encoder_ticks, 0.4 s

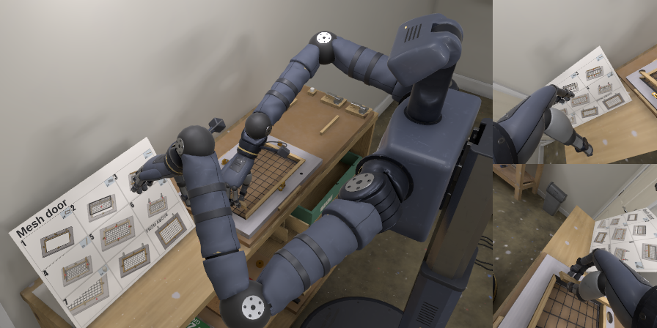R joints 97 9 -113 95 93 -31 3, 449 131 948, 0 0 -100, 14 99 0, 7, tips 15 36 124, 24 58 125, 7 58 125, -10 43 56, -22 42 51. L joints 55 70 -21 116 73 -97 32, 482 374 1168, 0 0 -100, -100 0 0, 96, tips 15 12 123, 21 -106 124, 4 -106 125, -13 -107 122, -28 -104 102. Torso joints 726. Base. Camera -81 951 1954, 39 -64 -66, -85 -52 0
3155,2148,761,3130,3112,1699,2086,7,15,36,124,24,58,125,7,58,125,-10,43,56,-22,42,51,2678,2848,1812,3367,2873,945,2407,96,15,12,123,21,-106,124,4,-106,125,-13,-107,122,-28,-104,102,726,0,0,2048

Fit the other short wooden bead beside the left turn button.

3134,2139,770,3110,3133,1691,2032,0,17,52,118,22,50,123,6,51,121,-10,42,56,-22,42,50,2676,2848,1812,3367,2874,946,2407,96,15,12,123,21,-106,124,4,-106,125,-13,-107,122,-28,-104,102,726,0,0,2048
